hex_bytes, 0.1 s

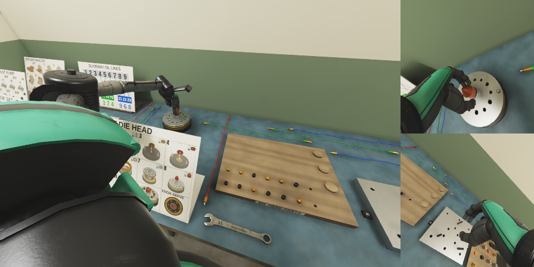R 625 251 138, 1 100 1, 24 -1 97, 31, tips 15 23 124, 24 70 125, 6 70 125, -10 40 66, -21 39 60. L -144 453 710, 0 100 0, 2 0 -100, 38, tips 15 -20 124, 24 -73 125, 6 -74 125, -10 -39 65, -22 -40 59. Base. Head 43 40. Camera 558, -1 66 75, 100 2 0

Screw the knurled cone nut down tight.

800800800800800800AC38008008008008008008008008008008008008008008008047F77FA8038075859B1800800800800800800800800800800800800800800800800800800800800
